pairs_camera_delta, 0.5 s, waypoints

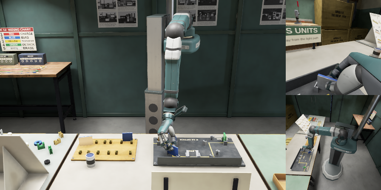R 135 246 1229, 35 91 -20, -79 18 -58, 2, tips 15 35 124, 21 52 126, 4 53 125. Base. Camera 728, -2 -94 -35

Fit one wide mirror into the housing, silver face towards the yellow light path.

position x=+2 y=+12 z=+3 rotation rx=+0.0 ry=+0.0 rz=+0.0 grip=-2 thumb thumb_x=+0 thumb_y=+3 thumb_z=+0 index index_x=+0 index_y=-2 index_z=+0 middle middle_x=+0 middle_y=-1 middle_z=+0 | base forward=+0 left=+0 turn_left=+0.0
